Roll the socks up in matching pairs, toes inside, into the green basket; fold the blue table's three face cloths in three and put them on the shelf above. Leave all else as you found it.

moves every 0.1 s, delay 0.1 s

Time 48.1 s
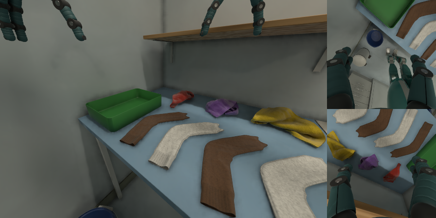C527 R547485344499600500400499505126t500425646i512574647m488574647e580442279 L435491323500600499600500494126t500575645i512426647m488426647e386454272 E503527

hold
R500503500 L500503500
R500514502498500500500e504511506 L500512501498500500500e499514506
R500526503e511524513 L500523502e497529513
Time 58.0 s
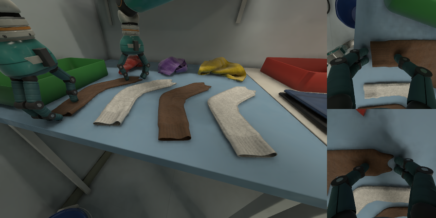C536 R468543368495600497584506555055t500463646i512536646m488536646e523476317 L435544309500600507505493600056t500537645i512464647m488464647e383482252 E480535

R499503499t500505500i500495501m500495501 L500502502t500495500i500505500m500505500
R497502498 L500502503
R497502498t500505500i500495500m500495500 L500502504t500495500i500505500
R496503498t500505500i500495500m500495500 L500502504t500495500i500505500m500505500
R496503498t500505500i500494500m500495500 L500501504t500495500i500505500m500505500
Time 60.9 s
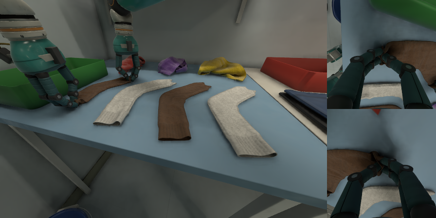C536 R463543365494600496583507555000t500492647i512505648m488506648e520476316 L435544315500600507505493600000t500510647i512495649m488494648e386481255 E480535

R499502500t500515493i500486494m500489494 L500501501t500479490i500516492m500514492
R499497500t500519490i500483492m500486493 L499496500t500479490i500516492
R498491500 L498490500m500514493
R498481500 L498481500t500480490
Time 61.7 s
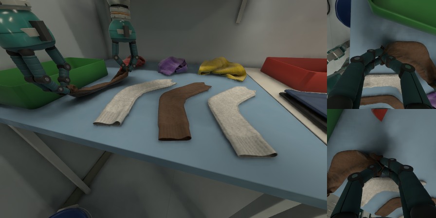C536 R463530365494600496583507555000t500493646i512505648m488506647e521469317 L435531315500600507505493600000t500507647i512496648m488494647e385475256 E480535

R509475498 L509476497
R513477497 L513477497
R516479496 L516479496
R518482495 L519481495
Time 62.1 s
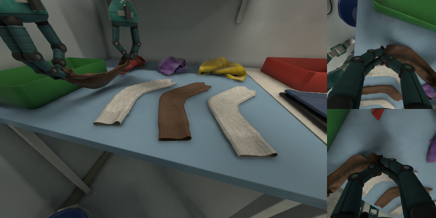C536 R468520364494600496583507555000t500493646i512505648m488506647e531464321 L440521314500600507505493600000t500507647i512496648m488494647e387470258 E480535

R520485494 L521484495
R523491494 L523490494
R525496494 L525496494
R526499495 L526499495
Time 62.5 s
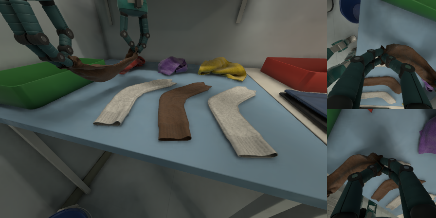C536 R476516361494600496583507555000t500493646i512505648m488506647e541462324 L448516312500600507505493600000t500507647i512496648m488494647e390469261 E480535

R527500495 L527500495
R527501496 L527501495
R527501496 L527501496
R526501497 L527502497
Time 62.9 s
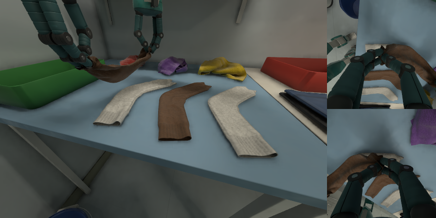C536 R488515359494600496583507555000t500493646i512505648m488506647e555462325 L460516310500600507505493600000t500507647i512496648m488494647e396469267 E480535

R527502497 L527502497
R527502497 L527502498500500499500
R527502497 L527502498
R527502498 L527503497
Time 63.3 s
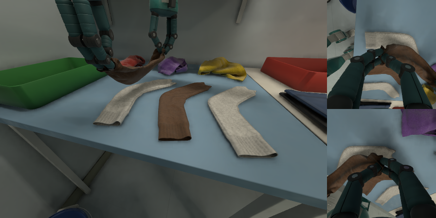C536 R500516358494600496583507555000t500493646i512505648m488506647e567462324 L472517309500600507505493600000t500507647i512496648m488494647e404470272 E480535

R526503498 L526503498
R524503498 L524503498
R522502499 L522502498
R517502499 L517502499
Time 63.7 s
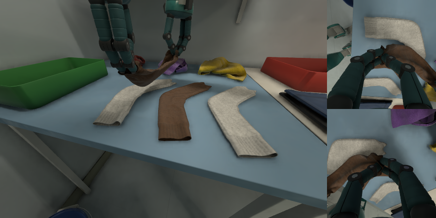C536 R512517357494600496583507555000t500493646i512505648m488506647e579462322 L484518307500600507505493600000t500507647i512496648m488494647e414470278 E480535

R511502499 L511502499
L505501500
L501500500
hold
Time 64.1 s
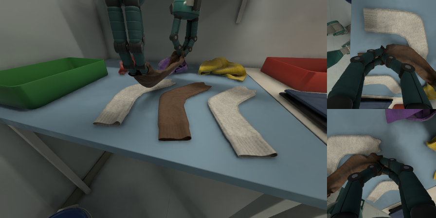C536 R515518357494600496583507555000t500493646i512505648m488506647e582462321 L487519307500600507505493600000t500507647i512496648m488494647e417471279 E480535

R500500500
hold
R501500500
R503501498 L503502498
R506503496 L506503496
R510505495 L510505494
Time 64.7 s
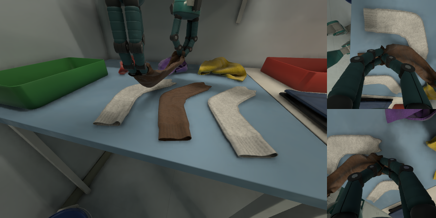C536 R515518357495600496583507555000t500493646i512505648m488506647e583462321 L487519307500600507505493600000t500507647i512496648m488494647e417471279 E480535

R512507494 L512507494
R513509493 L513509493
R513510492 L513509493
R512510493 L512510493
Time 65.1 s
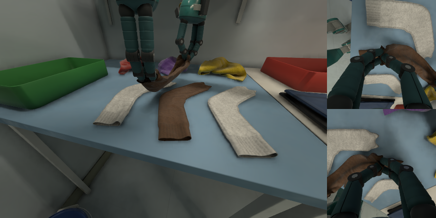C536 R520521354495600496583507555000t500493646i512505648m488506647e588462319 L492522304500600507505493600000t500507647i512496648m488494647e420473280 E480535

R511511494 L511511493
R510512494 L510513494
R510513494 L510513495
R509514495 L509514495
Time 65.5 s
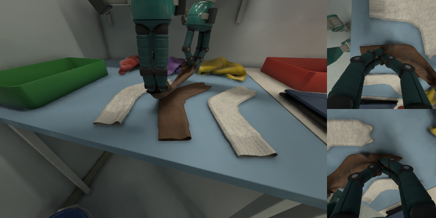C536 R525526351495600496583507555000t500493646i512505648m488506647e594464316 L497527301500600507505493600000t500507647i512496648m488494647e425476281 E480535

R508514495 L509514495
R508514495 L508514495
R508514496 L507515496
R507516496 L507516497
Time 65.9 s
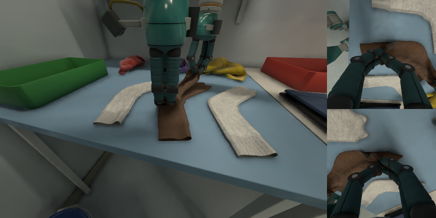C536 R529532349495600496583507555000t500493646i512505648m488506647e596465315 L501532299500600507505493600000t500507647i512496648m488494647e427479281 E480535

R506516497 L506515497
R505515497 L504514497
R504512498 L503513497
R502510498 L503510498
